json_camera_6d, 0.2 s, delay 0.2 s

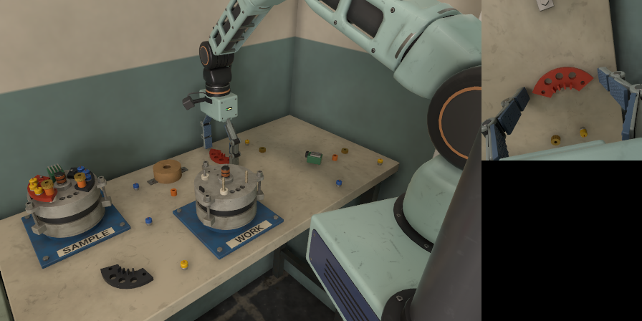R -58 -20 996, 0 86 52, -61 -41 68, 118. Base. Camera 513, 0 -86 -52
{"arm": {"position": [-0.058, -0.020, 0.996], "rotation": [-0.794, 0.317, -0.519, -0.608, -0.408, 0.681], "gripper": 0.118}, "base": [0.000, 0.000, 0.000]}

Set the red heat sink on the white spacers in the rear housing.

{"arm": {"position": [-0.058, -0.020, 0.996], "rotation": [-0.794, 0.317, -0.519, -0.608, -0.409, 0.681], "gripper": 0.067}, "base": [0.000, 0.000, 0.000]}
